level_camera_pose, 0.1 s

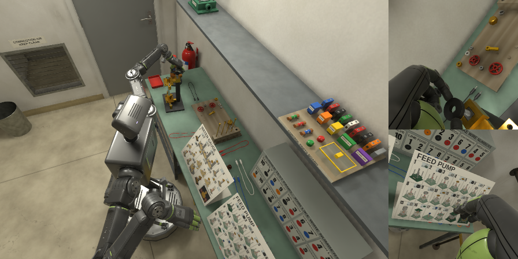R -6 908 217, 0 100 0, 100 0 -7, 96, tips 15 -12 123, 21 106 124, 4 106 125, -13 107 122, -28 104 102. L -87 995 1279, -1 100 0, -100 -1 2, 16, tips 17 -25 107, 18 -67 108, 6 -45 65, -10 -42 58, -22 -41 53. Base. Camera 2114, 3 80 60, 100 -4 0
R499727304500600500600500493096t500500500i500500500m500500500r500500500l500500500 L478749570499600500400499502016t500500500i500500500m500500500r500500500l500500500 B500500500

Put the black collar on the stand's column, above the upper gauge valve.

L478749570500600500400500502001t500498499i501504499l501501501
